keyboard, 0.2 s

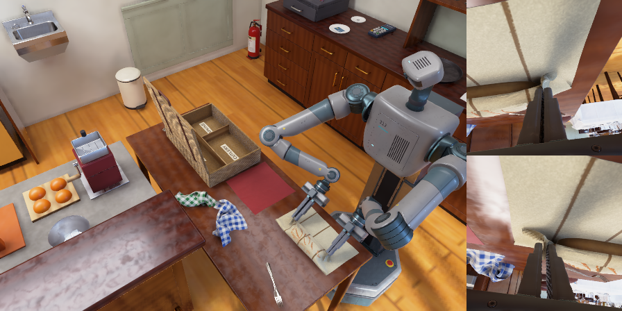R 278 1359 923, -62 65 -43, 58 0 -82, 7. L 403 1358 741, -61 66 -44, 58 0 -82, 2. Base. Camera 1403, -1 71 70, 100 1 0

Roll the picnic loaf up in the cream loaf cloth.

R> a1 f7 i1 l1 x3 L> f7 s1 l1 x2
